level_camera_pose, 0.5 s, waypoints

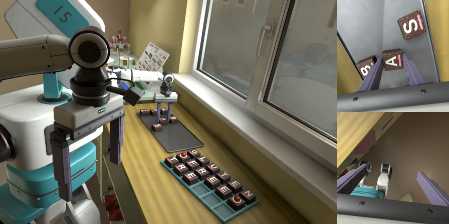R -118 356 435, 0 100 0, -49 0 -87, 128. L 41 694 1389, 0 100 0, -97 0 -26, 49. Base. Camera 726, 4 42 91, 99 -10 0
R471589359500600500451500413128 L510673597500600500403500474049 B500500500

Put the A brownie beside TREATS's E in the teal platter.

R470589359 L510674597500600500403500475045
